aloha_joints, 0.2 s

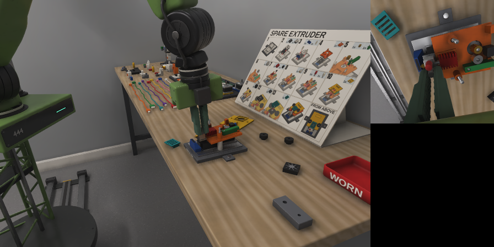R joints 9 38 118 9 21 41, 761 -95 54, 7 5 -100, 85 52 8, 8. Torso joints 597. Base. Camera 846 -644 317, -21 90 -38, 98 20 -7
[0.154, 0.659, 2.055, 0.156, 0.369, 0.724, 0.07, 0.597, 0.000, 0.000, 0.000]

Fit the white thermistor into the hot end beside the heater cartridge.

[0.148, 0.664, 2.048, 0.113, 0.382, 0.769, 0.00, 0.596, 0.000, 0.000, 0.000]
